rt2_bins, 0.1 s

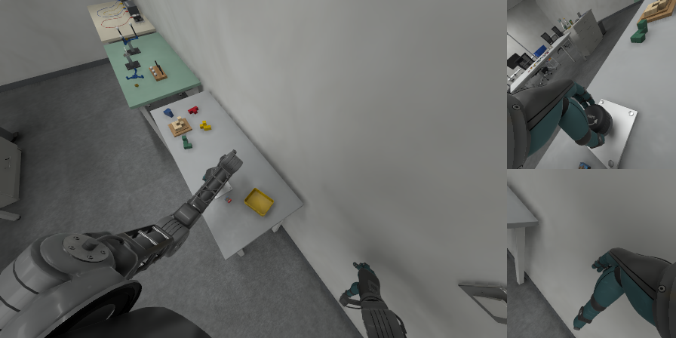R 413 -268 122, -1 0 -100, 100 0 -1, 96, tips 15 -12 123, 21 106 124, 4 106 125, -13 107 122. L 426 448 72, 0 0 -100, 59 -81 0, 62, tips 15 -8 124, 24 -85 126, 6 -85 126, -10 -40 66. Base. Head 37 59. Camera 214 41 875, 41 31 -86, 60 -80 0

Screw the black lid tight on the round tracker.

0 128 128 128 128 128 128 0 128 128 128 128 128 128 128 128 128 128 128 128 128 129 128 129 128 135 109 128 125 128 128 130 128 128 131 128 128 128 128 128 128 128 128 128
